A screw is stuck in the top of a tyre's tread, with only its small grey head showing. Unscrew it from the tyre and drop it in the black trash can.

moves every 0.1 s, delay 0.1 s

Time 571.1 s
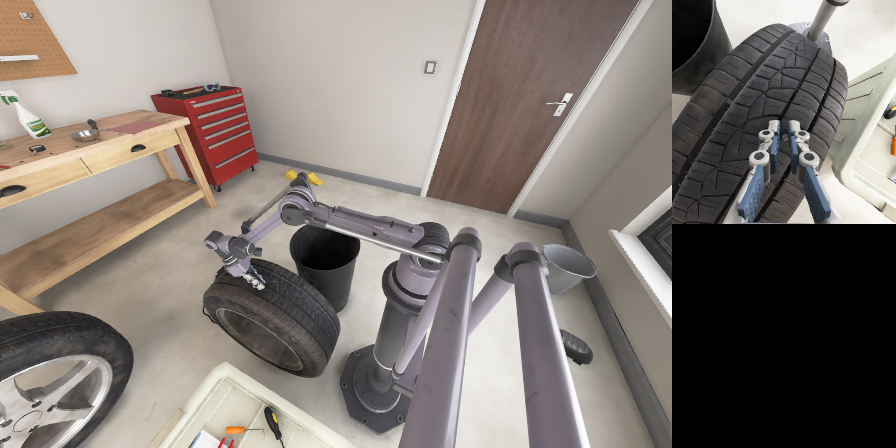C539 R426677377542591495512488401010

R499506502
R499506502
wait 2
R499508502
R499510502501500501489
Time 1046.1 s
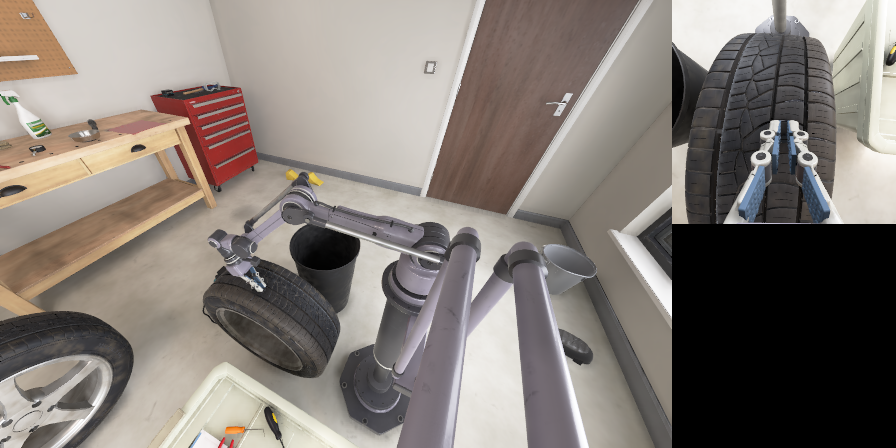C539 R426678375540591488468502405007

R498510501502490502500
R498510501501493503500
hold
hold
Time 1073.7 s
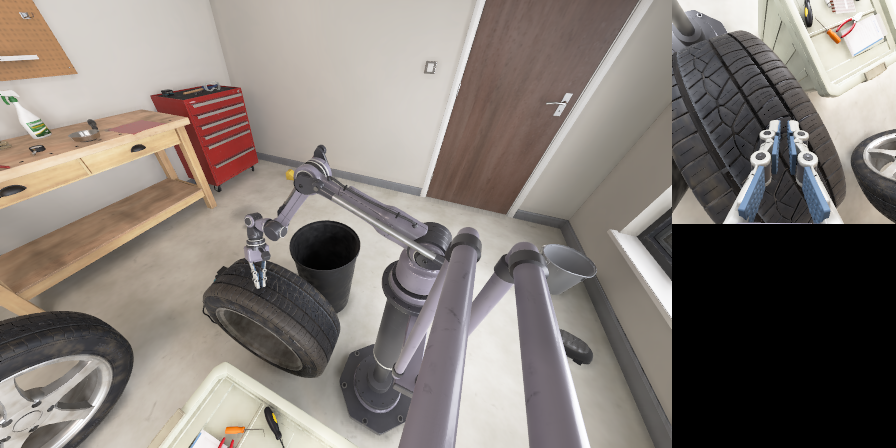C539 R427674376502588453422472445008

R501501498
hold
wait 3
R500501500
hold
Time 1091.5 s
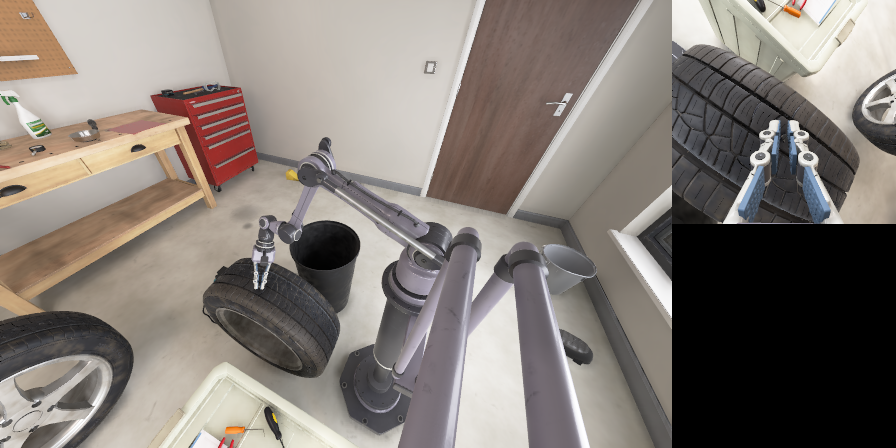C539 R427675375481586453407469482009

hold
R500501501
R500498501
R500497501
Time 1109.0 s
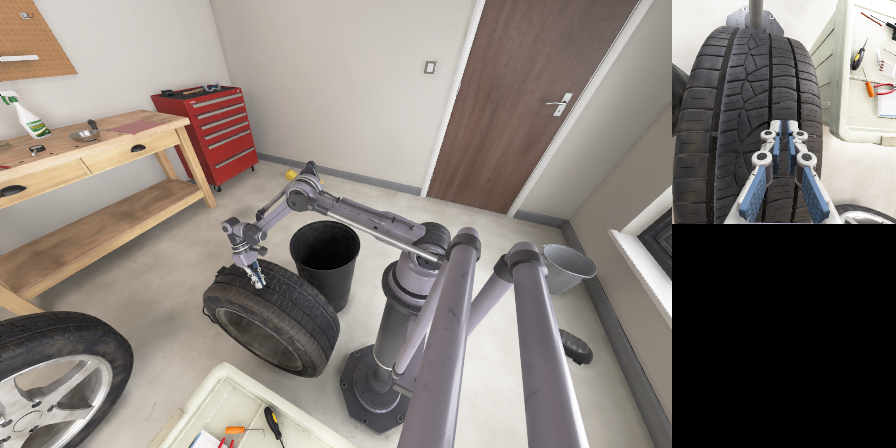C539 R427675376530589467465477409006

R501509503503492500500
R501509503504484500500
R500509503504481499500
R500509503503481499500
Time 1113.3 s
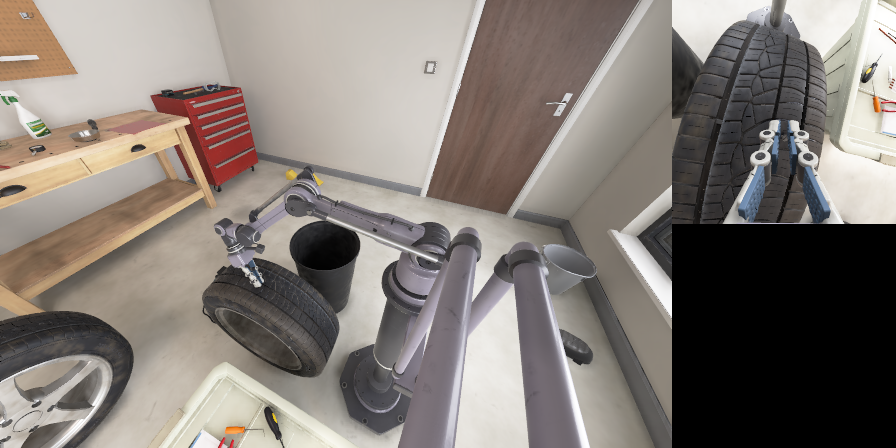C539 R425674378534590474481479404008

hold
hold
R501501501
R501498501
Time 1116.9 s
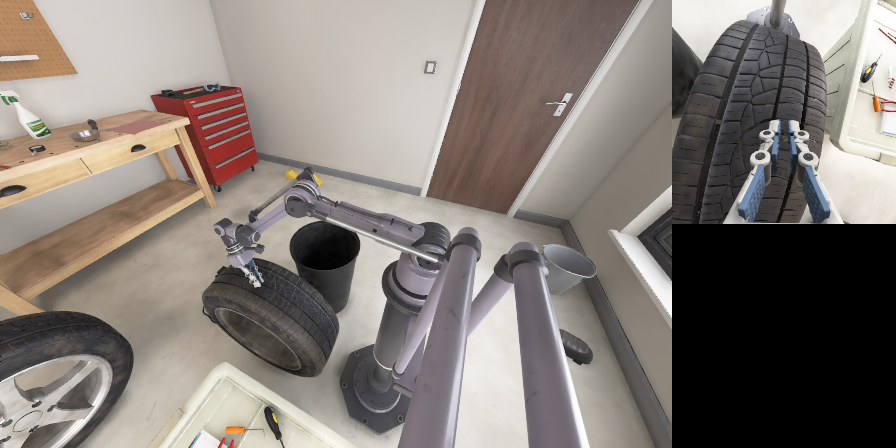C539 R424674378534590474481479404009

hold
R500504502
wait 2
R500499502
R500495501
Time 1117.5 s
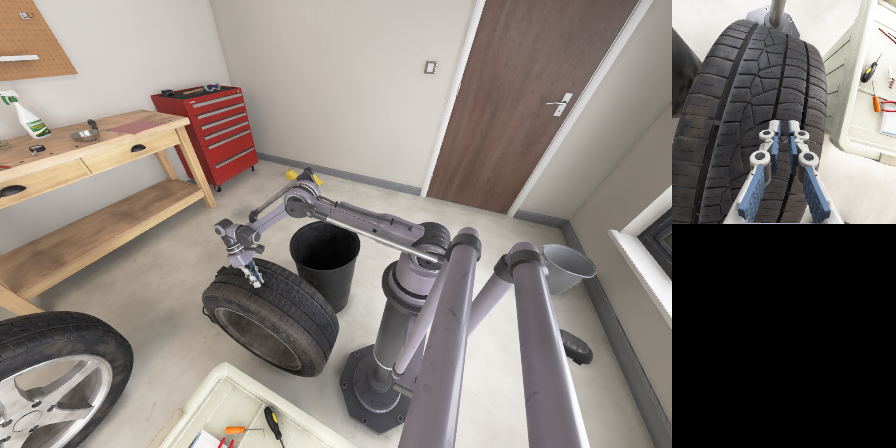C539 R424675378534590473481479404009

R500496502
R499499502
R499500500
R501500498
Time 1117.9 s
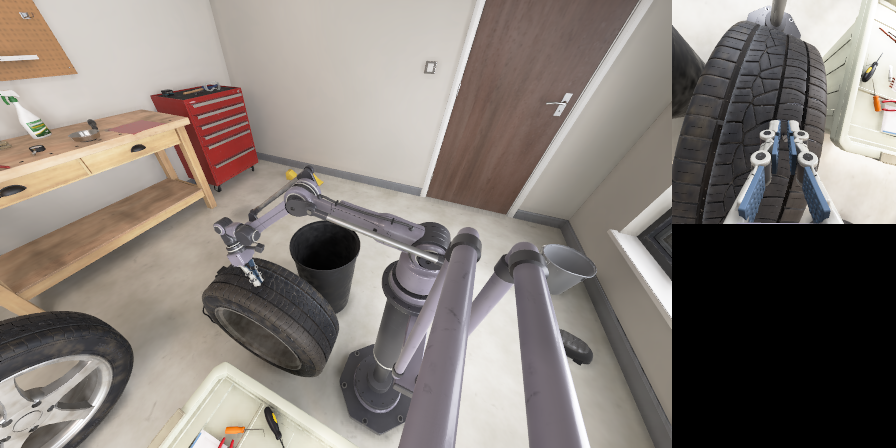C539 R424674378534590474481480404008

hold
hold
hold
R498500502
R497500503
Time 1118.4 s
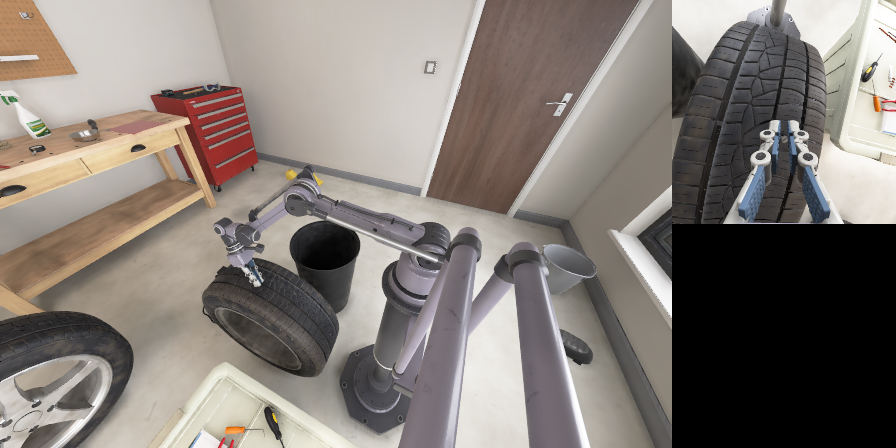C539 R425674378534590474481480404008

R499500501
R501500498
hold
hold
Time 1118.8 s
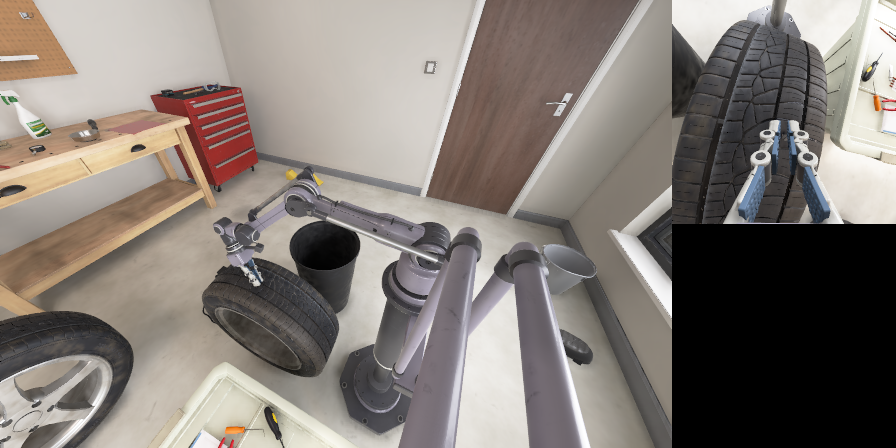C539 R424674378534590474481480404008

hold
R499500501
R499500502
R500500501
R501501499
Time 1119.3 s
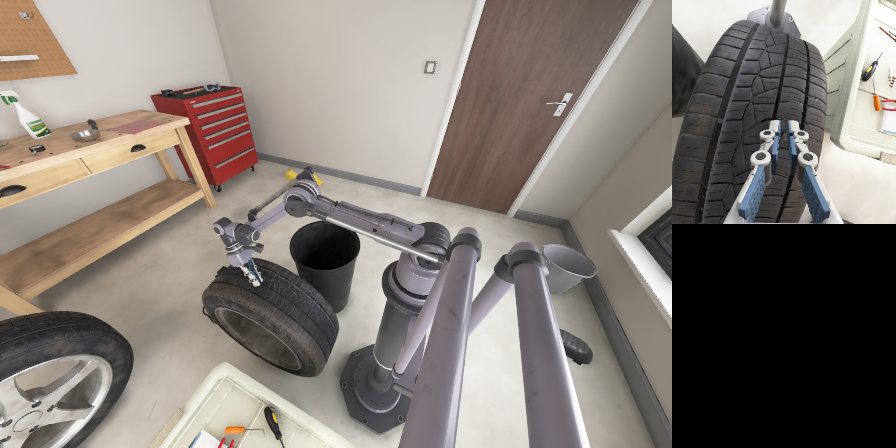C539 R424674378534590474481480404008

hold
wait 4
R500501500
R500502500
R499503501
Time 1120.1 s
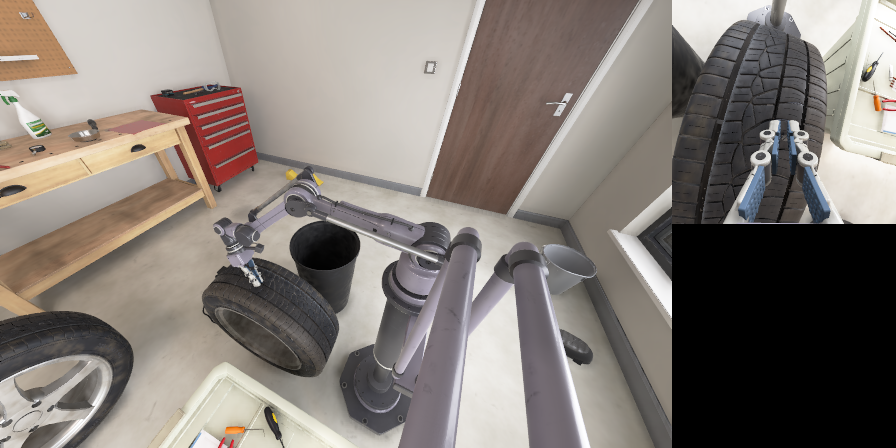C539 R424674378534590474481480404008

R499504501
R499504502
R499505502
hold
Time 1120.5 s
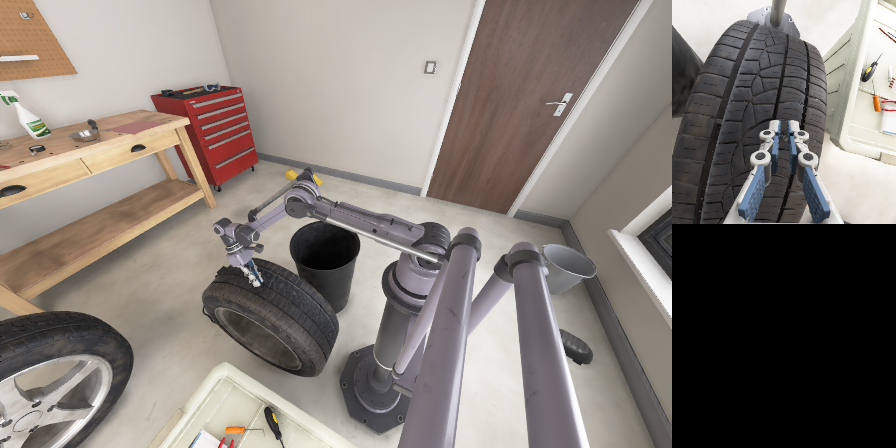C539 R424674378534590474481479404008

hold
R500506501
R499507501501500500491
R499508501
R499510502
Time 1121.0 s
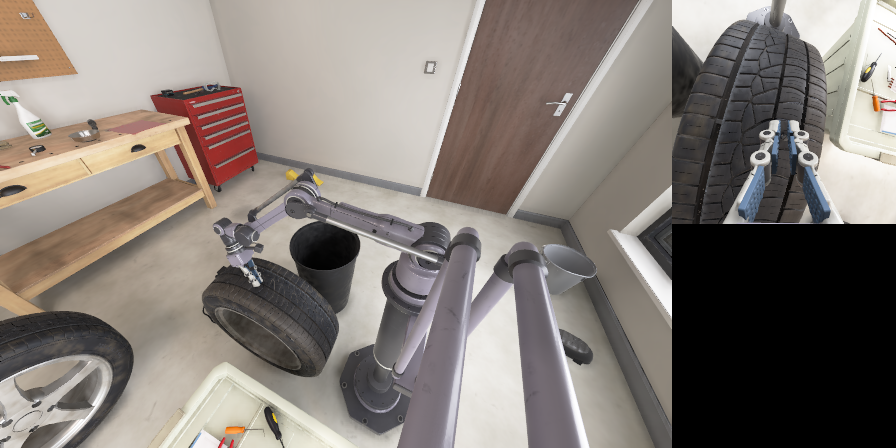C539 R424674378535590473481479404008

R500510501
hold
hold
R500511502502493501500
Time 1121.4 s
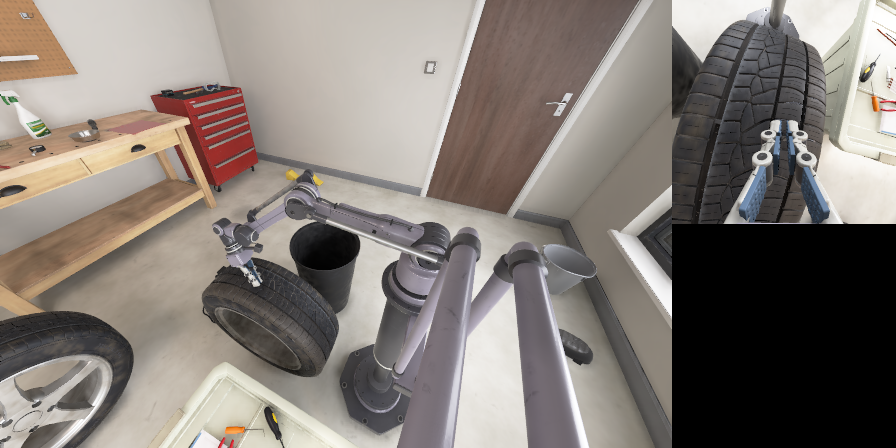C539 R423674378535590473481478404006

R499511502503485500500
R499510502504481500500
R500510502504481501500
R500510502504481501500
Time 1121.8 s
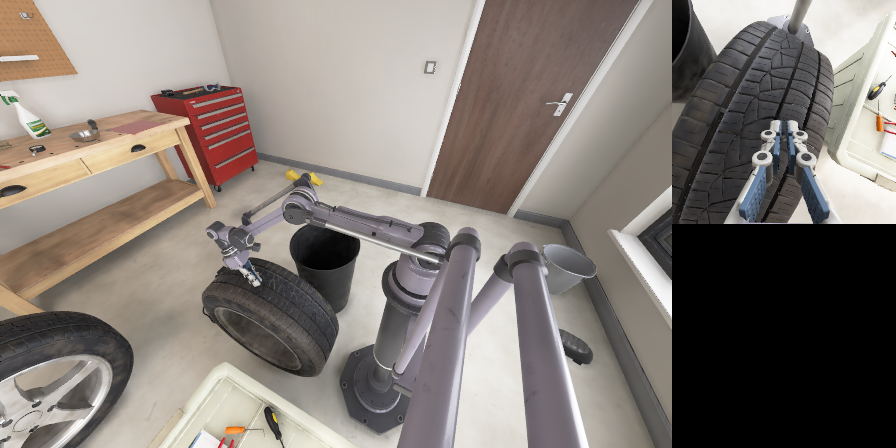C539 R423674378540590483502480402006

R500510502504482500500
R500510501503489500500
hold
hold
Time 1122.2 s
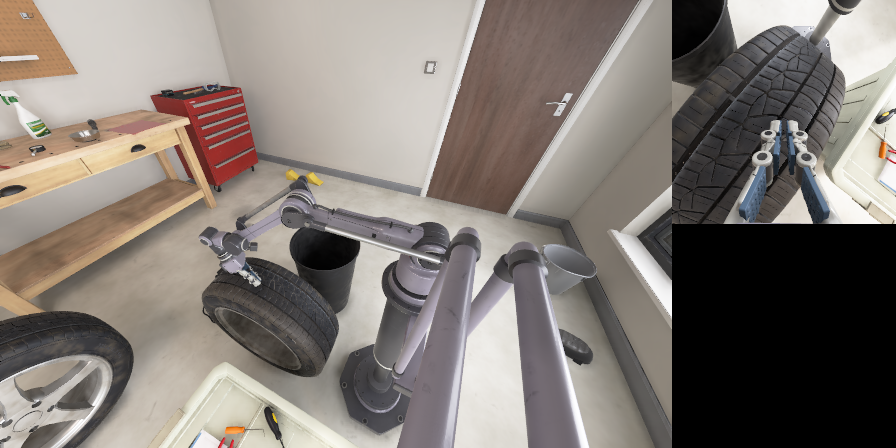C539 R423674378543590494521483404006

R500510501501491501500
R499510501502483500500
R498511501503481500500
R499511501503482501500
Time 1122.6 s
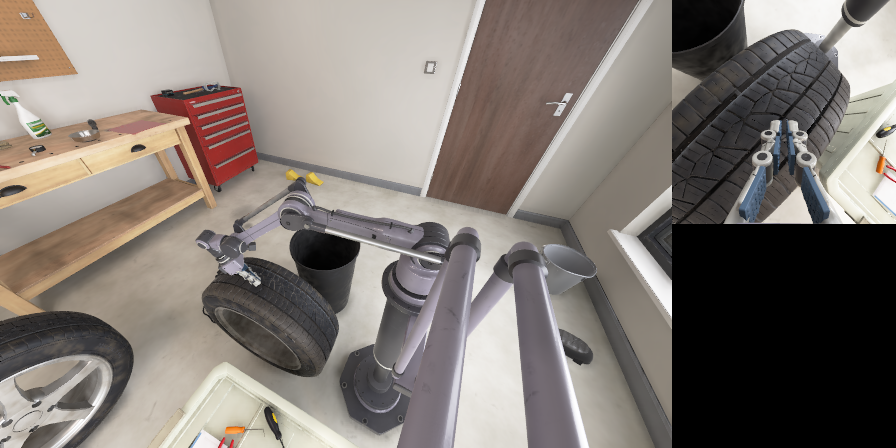C539 R422674378545589501535484408006

R499511501502489501500
R499511501501496501500
hold
hold
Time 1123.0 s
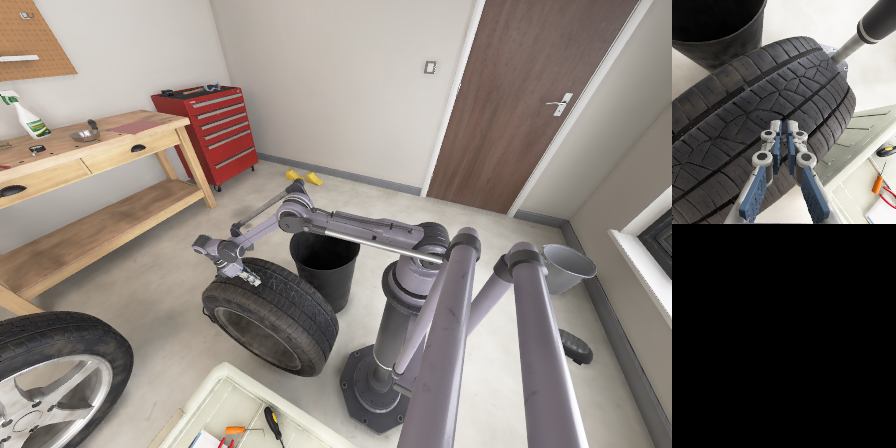C539 R422674378545589508546485413006

R500511501501492502500
R499511500502485501500
R499511500502483501500
R499511500501484501500
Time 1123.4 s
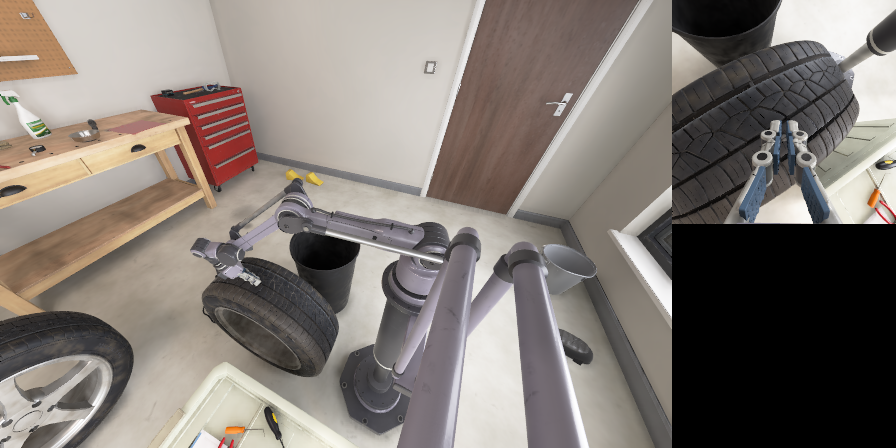C539 R422674378544589514555486418006

R500511500501490501500
R500510500
hold
hold
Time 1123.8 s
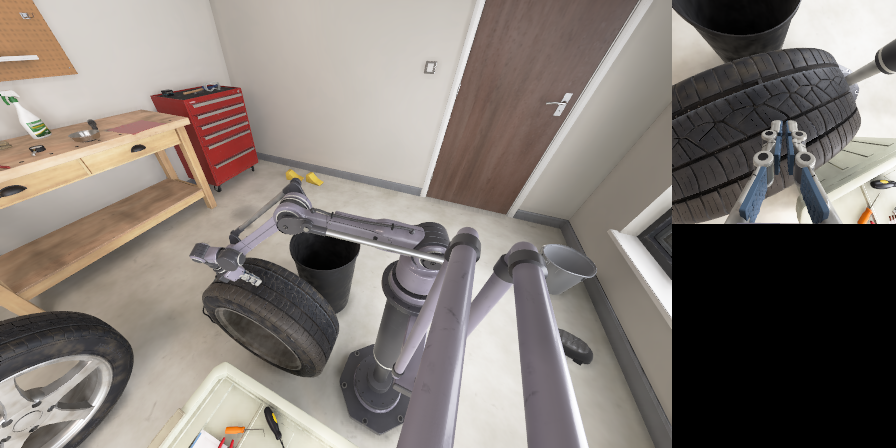C539 R423674378543588521566485426004

R498510501
R500510500
R501511499
R501511499
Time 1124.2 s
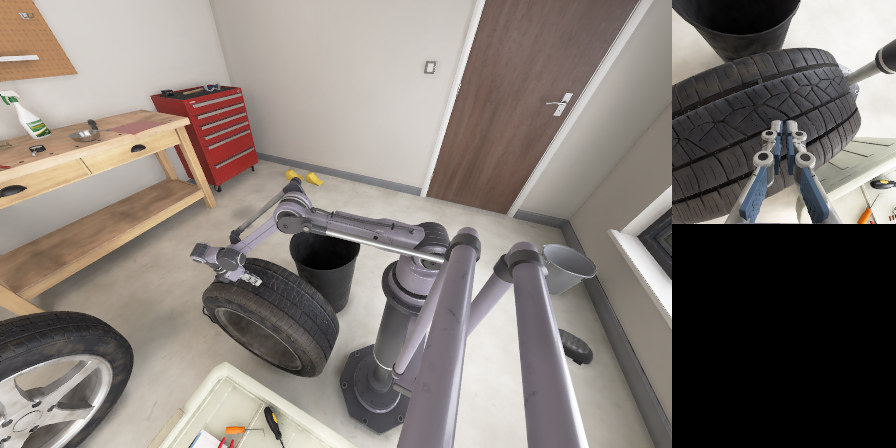C539 R423674378543588521566486426004

R501511499
R501511498
R500511499
R498511499
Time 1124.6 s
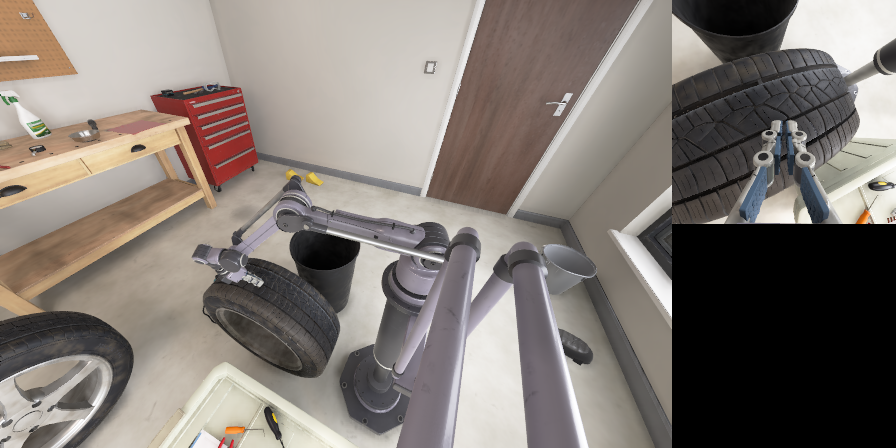C539 R425675377543588521566485426004

R497511500
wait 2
R497511500
R498511499500499504510
R498509499
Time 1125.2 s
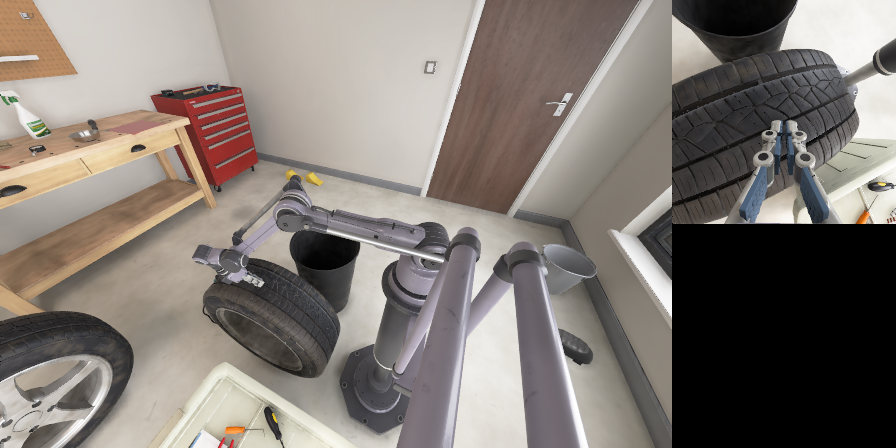C539 R425675377543588521566485426004

R499508499
R500505498
R500503499
R500501499499500501492
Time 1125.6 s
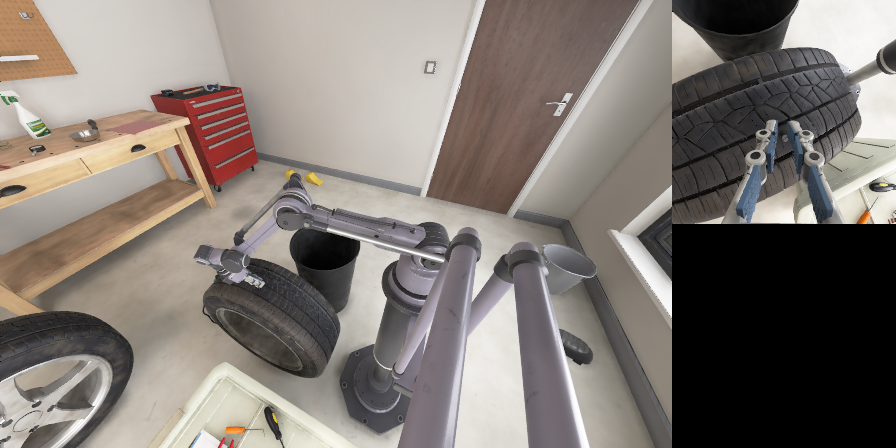C539 R425675377541589522567487427016

R500500499
R499499500
R500499500
R500496499
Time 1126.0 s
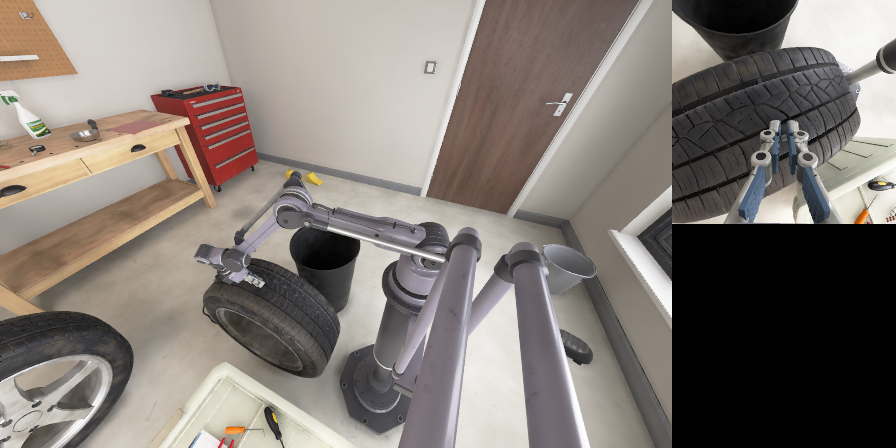C539 R426675377541589521567487427007

R500493499500500500507
R501492500
R501492500
hold
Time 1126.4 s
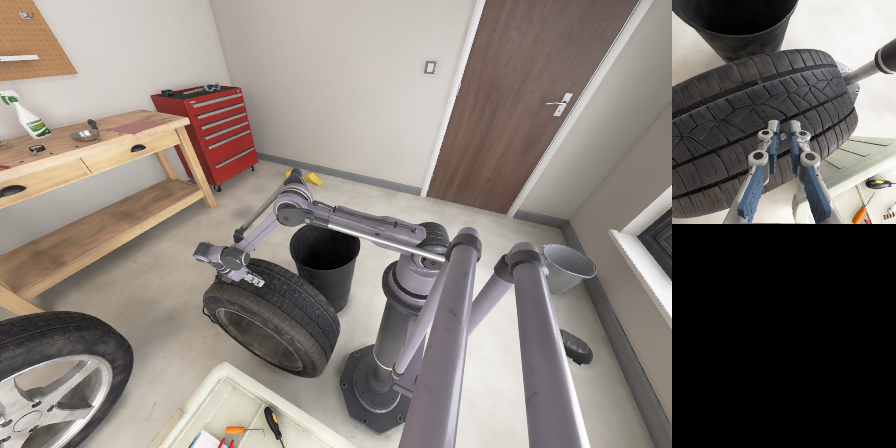C539 R426673376540589521567487427012

hold
hold
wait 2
R500501498505500504500
R500503497510501507500
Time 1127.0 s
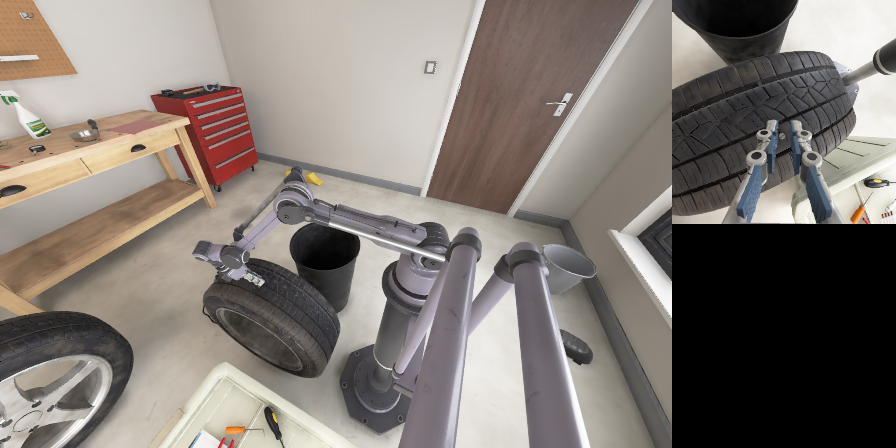C539 R426671376540589521567487427014

R500504496512501508500
R500504497511501508500
R499506498507500505500
R499507500
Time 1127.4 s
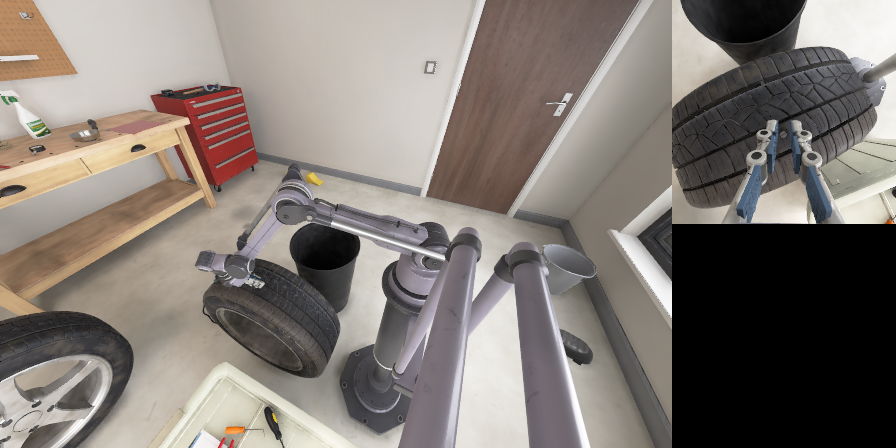C539 R426673375531589535566507426014

R499507500
R500506500
hold
hold
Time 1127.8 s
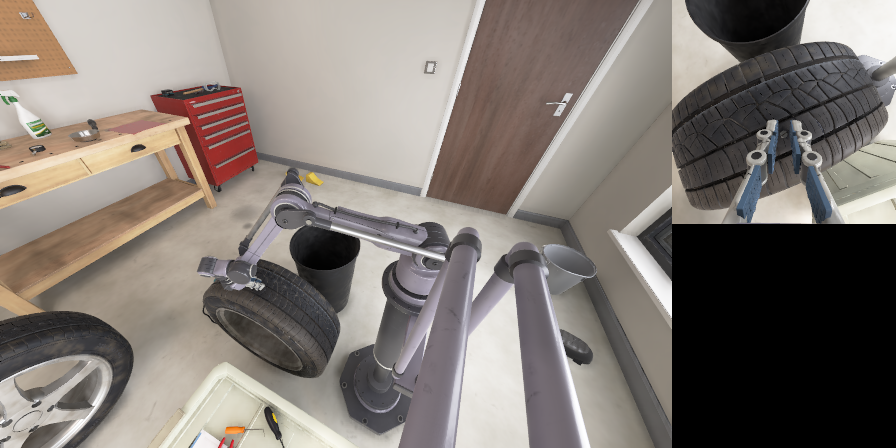C539 R426676375529588537566509426014

hold
R500500500500500500486
hold
hold
hold
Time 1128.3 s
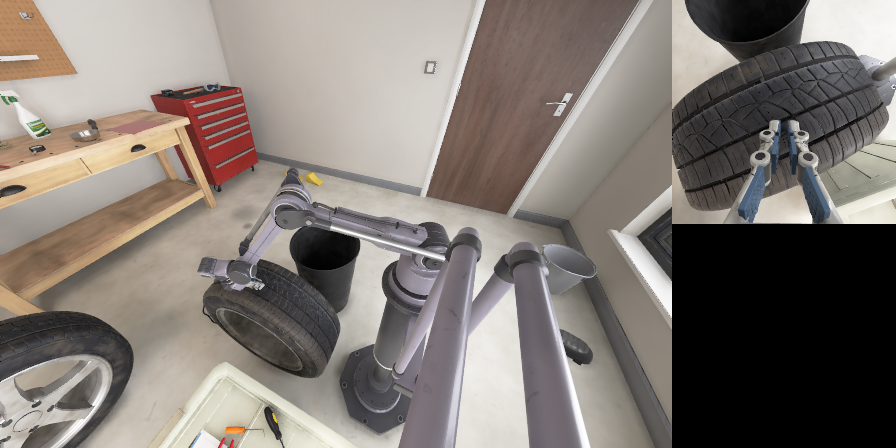C539 R426675375529588537566509426008

hold
hold
R500501500500498500500
R500500500500494500500
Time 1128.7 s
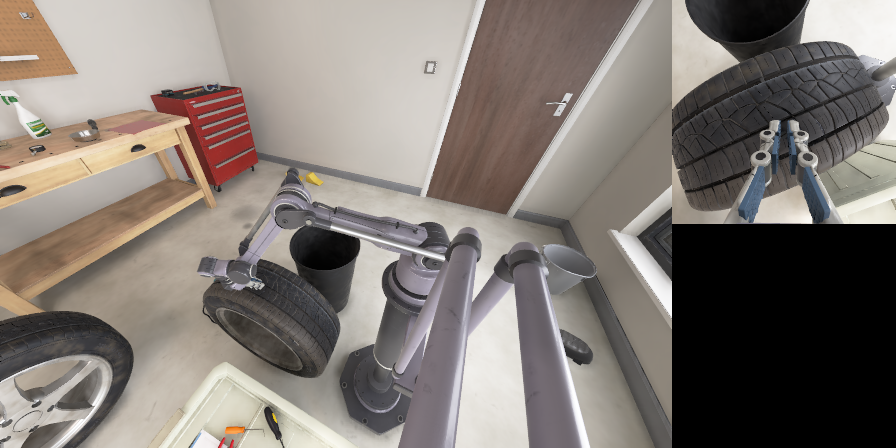C539 R426675375529588537566509426008

R500499500501491500500
R500498499501491499500
R500497499500493499500
R500495499
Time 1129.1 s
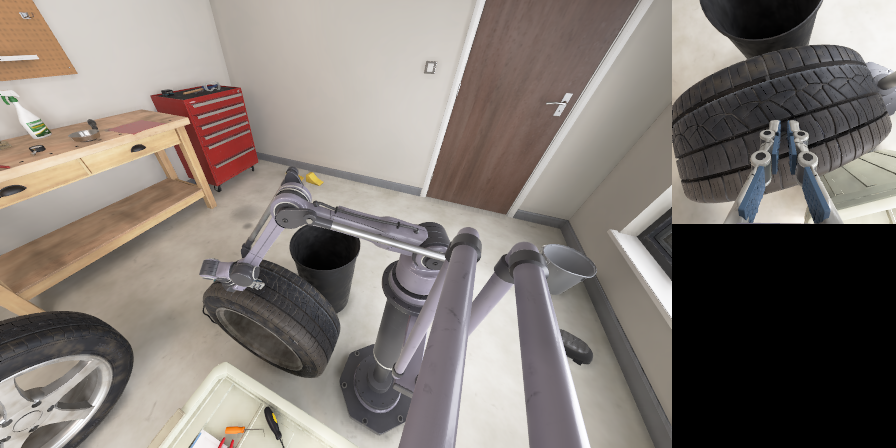C539 R426675375525588541574510434008

R500495499500499500500
R500497500
hold
hold
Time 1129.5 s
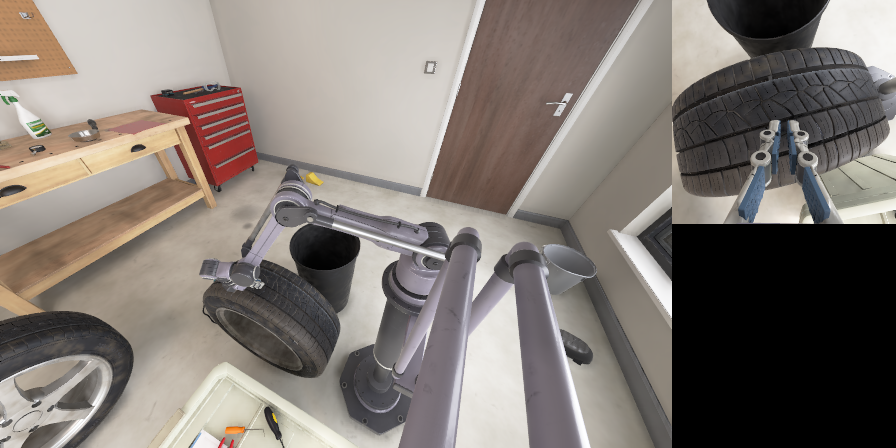C539 R426674375524588542576509436008

hold
R501496500
R501491499
R501486499
R501485499
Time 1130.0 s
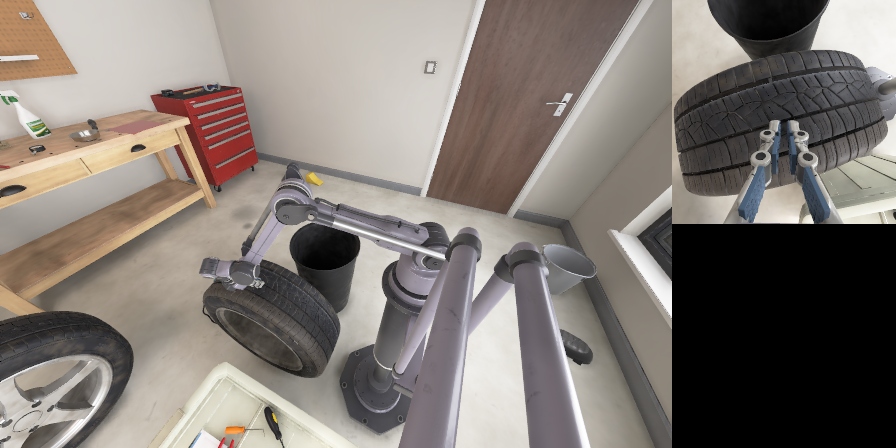C539 R426672375524588542576509436008

R501490500
R500497500
hold
hold
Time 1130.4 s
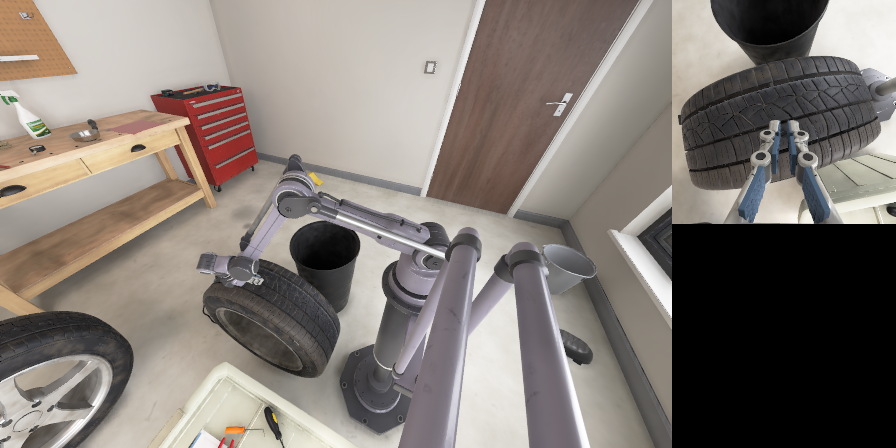C539 R426668375524588542576509436008

R501498507500501501500
R501496516499503503500
R502494525499504505500
R503493532499505506500
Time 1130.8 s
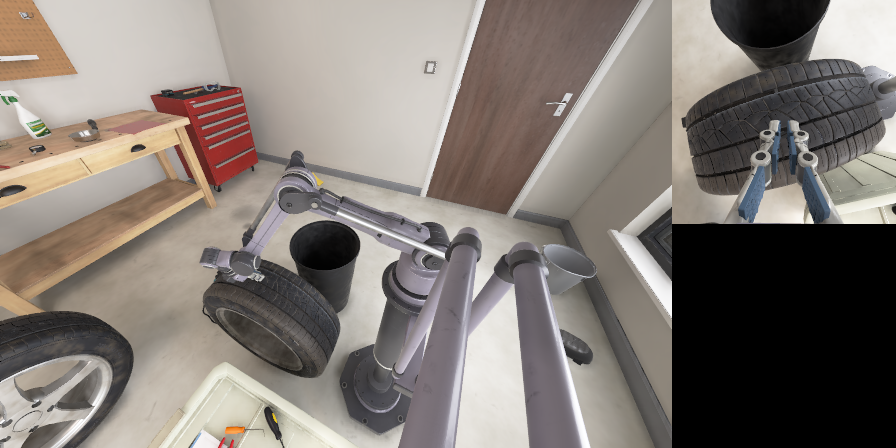C539 R426667378523588541575511434008

R505493537499506508500
R507494540499506509500
R508495541499506509500
R509496541499507509500
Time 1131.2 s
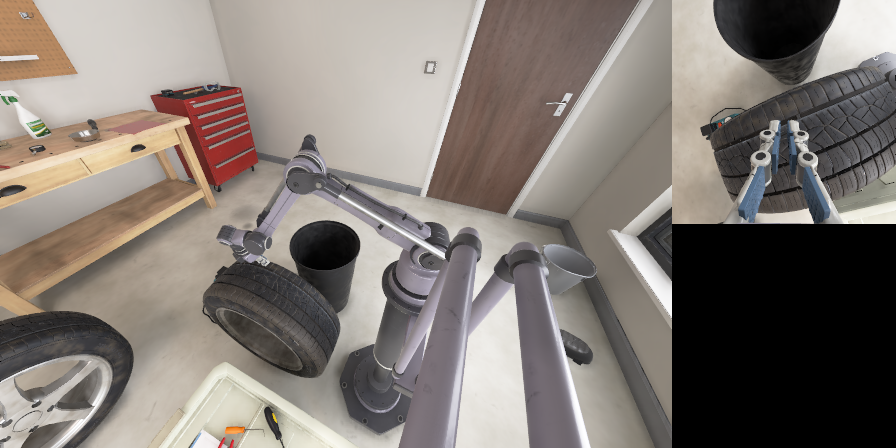C539 R429664394517591537567517428008

R511497541500507509500
R513499541501507509500
R515501540501507509500
R516503540501507510500
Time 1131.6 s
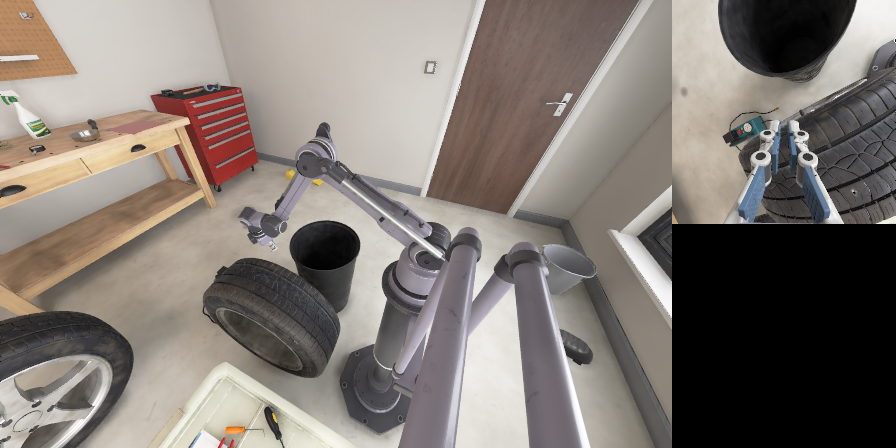C539 R434663414507593535554526420008

R517505540501508510500
R519507539501508510500
R521509539501508510500
R522511539501508510500
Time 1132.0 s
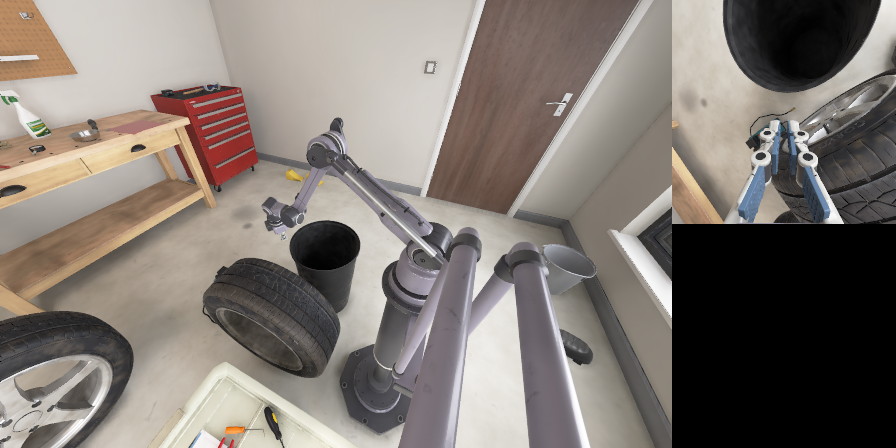C539 R442666432496593536540534415008

R523512538502509510500
R525514537502509510500
R527516537502509510500
R528518536502510510500
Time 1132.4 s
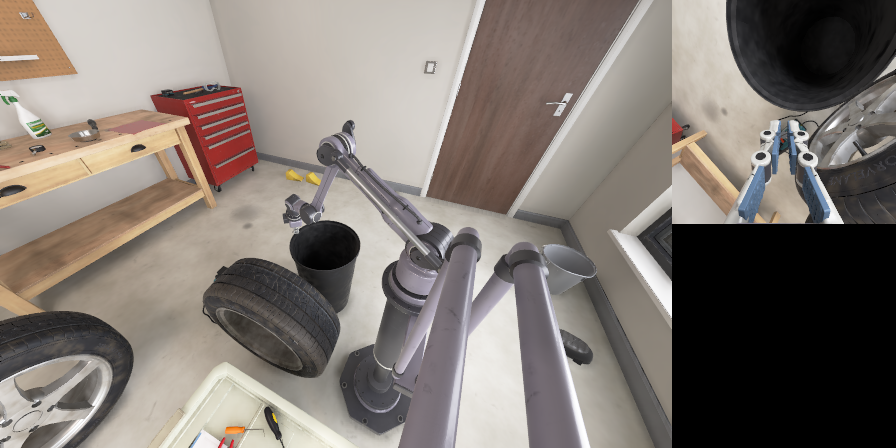C539 R452672449487591539522541412008

R529519535502510510500
R531520535502510510500
R533522534502510510500
R533523532503510509500
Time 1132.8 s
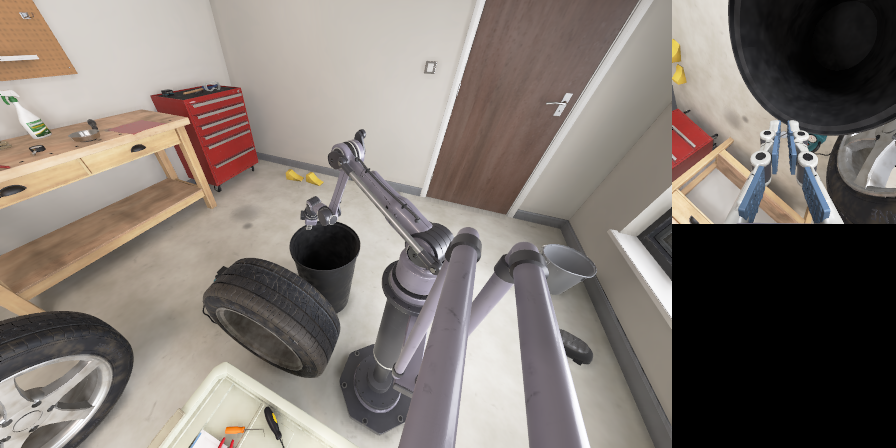C539 R466681465479587544501546411008

R532521528503510508500
R529518524502509507500
R522514518501506506500
R514510512501504504500
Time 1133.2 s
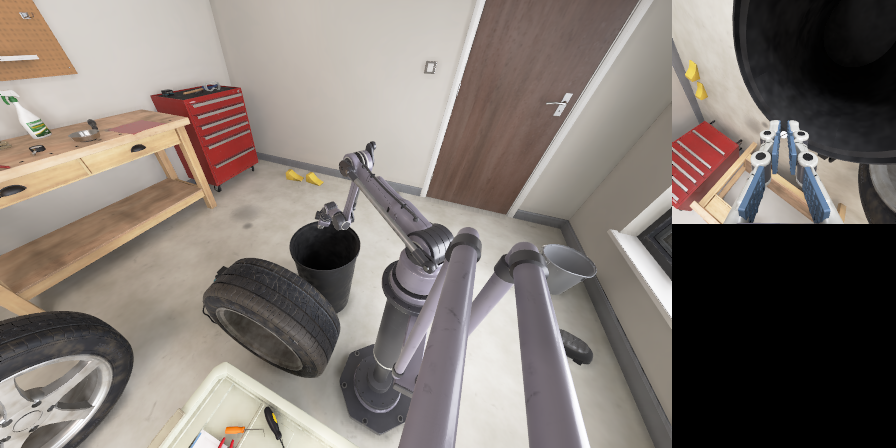C539 R479690477475583551483548414008

R507505505
R502501501500501500500
hold
hold
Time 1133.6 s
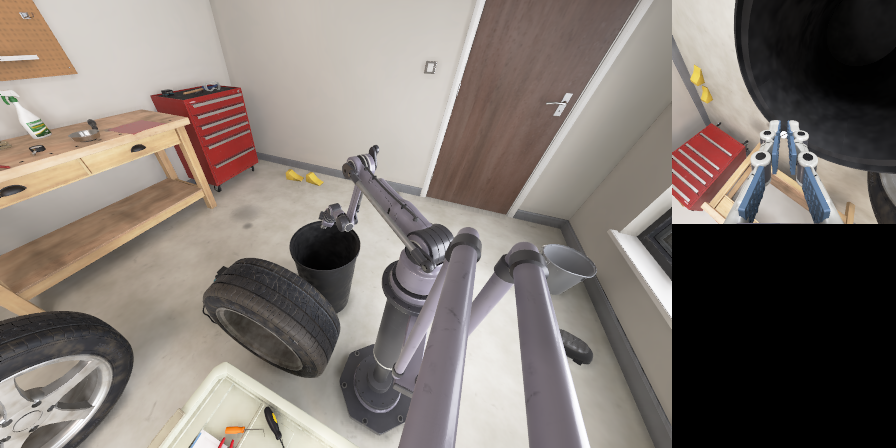C539 R482691479475582552479548415008

R499500500500500500532
hold
hold
hold
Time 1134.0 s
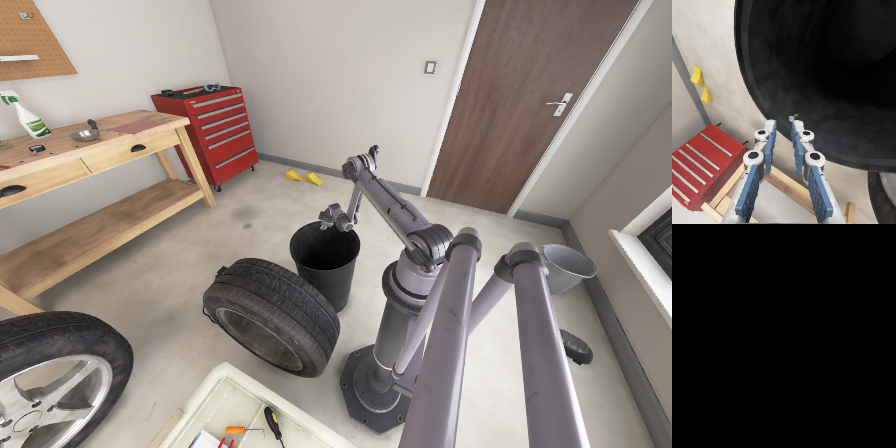C539 R481691479475582552479548415030

hold
hold
hold
hold
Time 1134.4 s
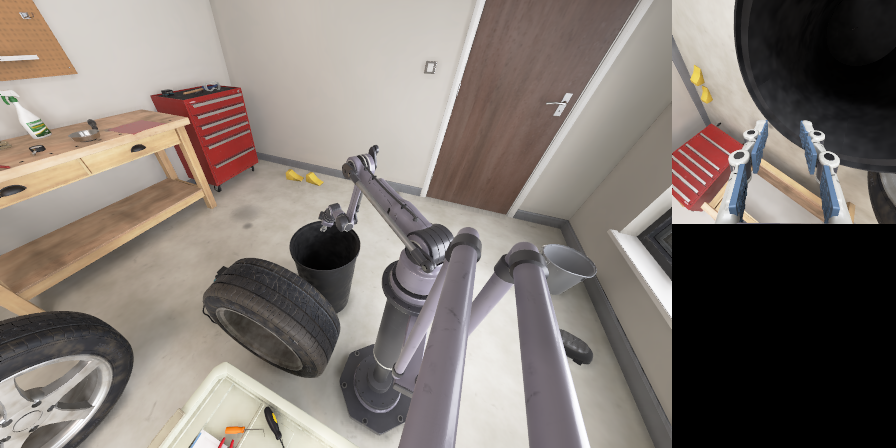C539 R481691479475582552479548415040

R500498500
R500491500
R500483500
R500474500
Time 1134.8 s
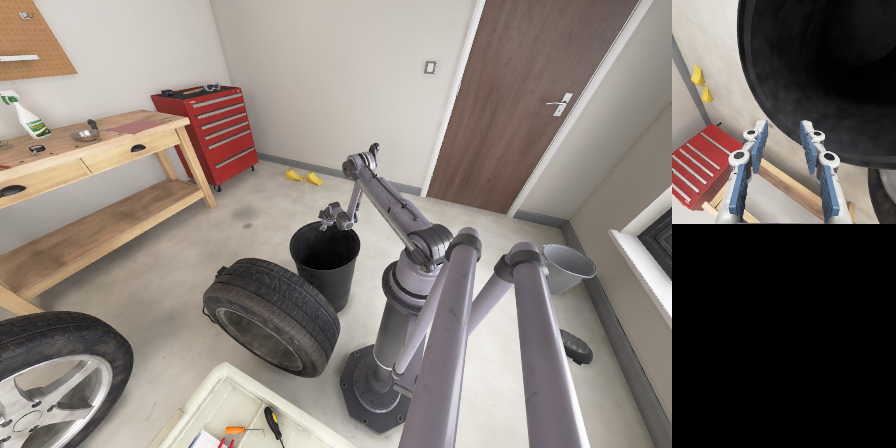C539 R481689479475582552479548415040

R500469500
R500471500
R500476500
R500486500
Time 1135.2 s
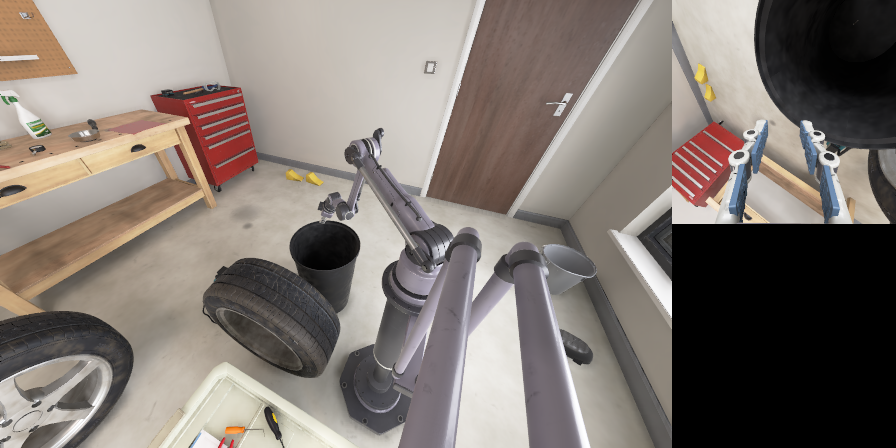C539 R481676479475582551479547414040

hold
hold
hold
R502497495496500498500
R505492490491500496500
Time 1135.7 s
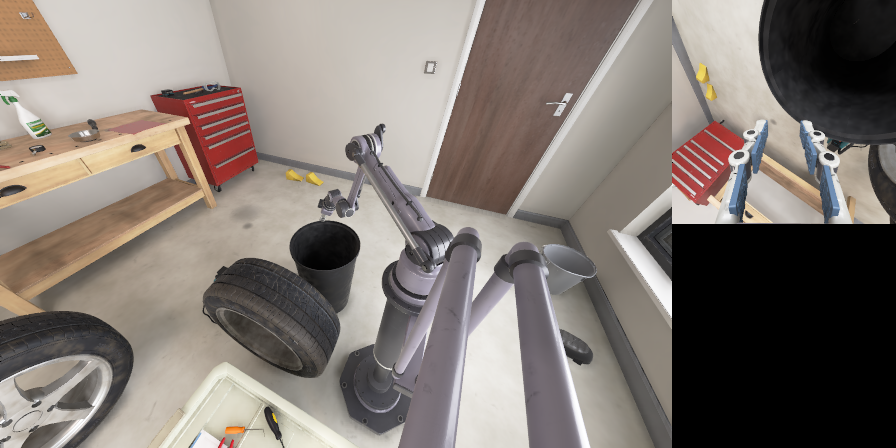C539 R481674479475582552479548414040

R507489487488500494500
R508488484486500493500
R508487482485500493500
R508487483486500493500
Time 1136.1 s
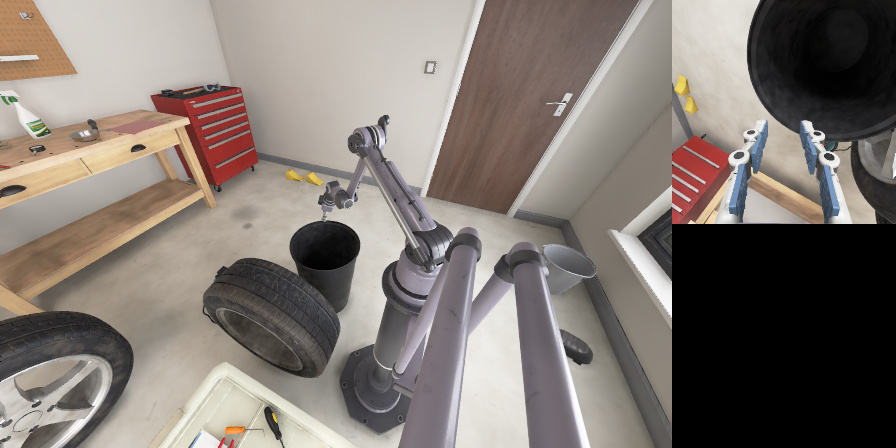C539 R484670475481590540482536409040

R507490487488500494500
R505493491491500496500
R503496495
R501499498499500499500
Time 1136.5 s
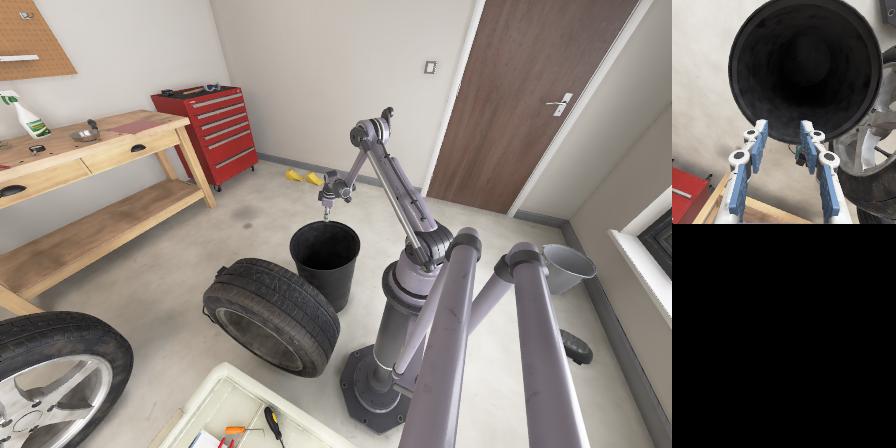C539 R487665468490597521485519403040

hold
hold
hold
hold
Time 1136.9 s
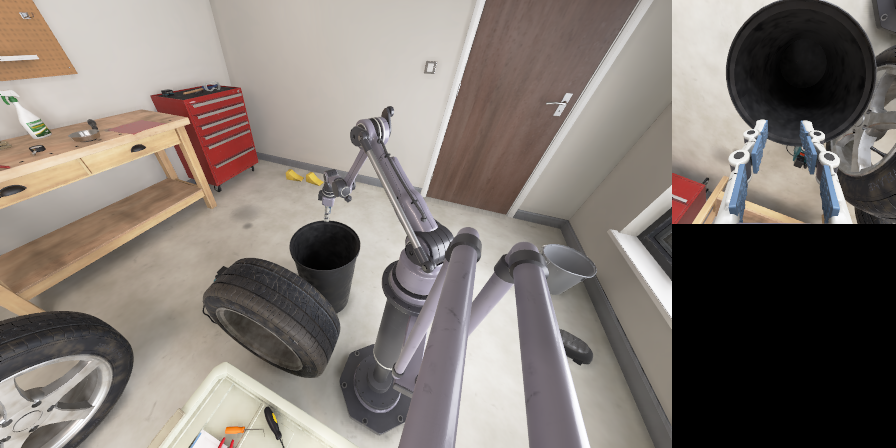C539 R488664467491598519485517403040

hold
hold
hold
hold
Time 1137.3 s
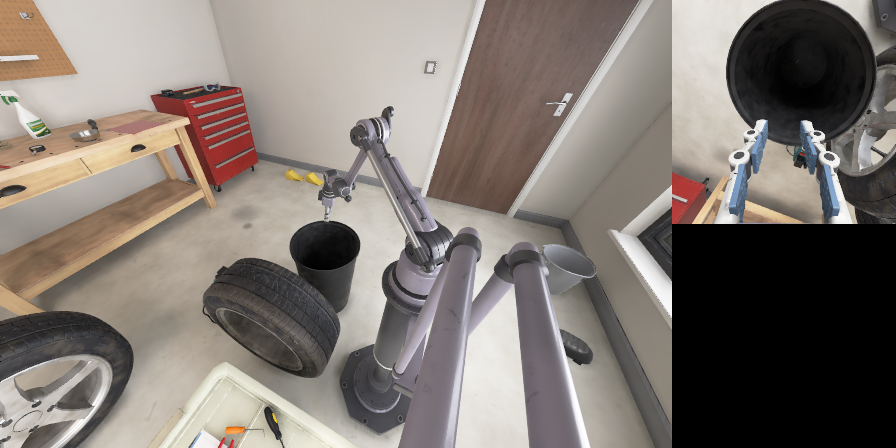C539 R488664467491598519485517403040

hold
hold
hold
hold
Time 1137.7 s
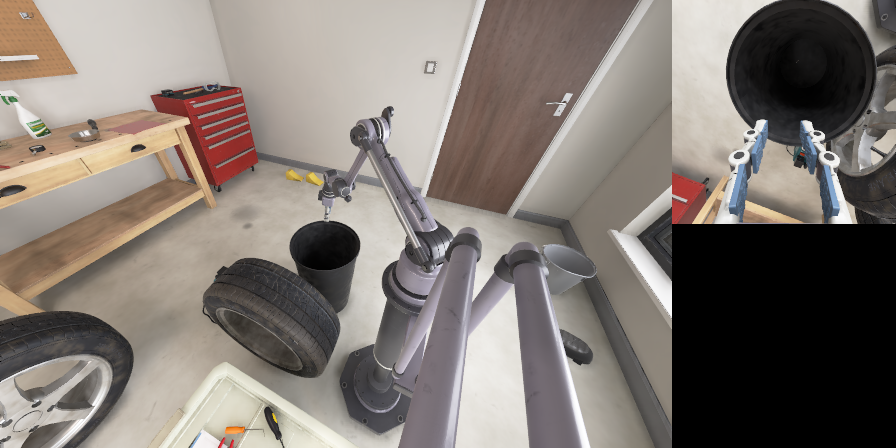C539 R488664467491598519485517403040

done
